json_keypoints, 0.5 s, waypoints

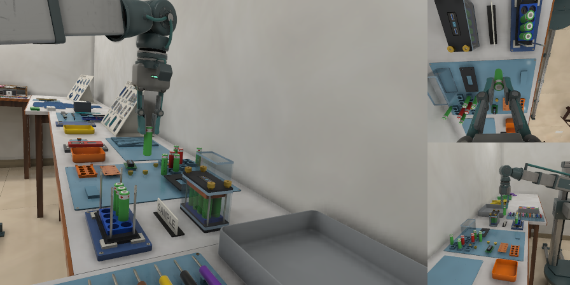R 323 -584 982, 0 0 -100, 1 100 0, 17. Base. Camera -307 -379 1086, 84 -50 -19, -50 -86 9
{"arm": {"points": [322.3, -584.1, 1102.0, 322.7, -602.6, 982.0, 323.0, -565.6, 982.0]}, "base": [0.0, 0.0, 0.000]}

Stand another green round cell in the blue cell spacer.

{"arm": {"points": [202.8, -522.5, 1113.5, 202.6, -537.8, 993.4, 202.9, -506.7, 993.5]}, "base": [-0.2, 0.0, 0.000]}
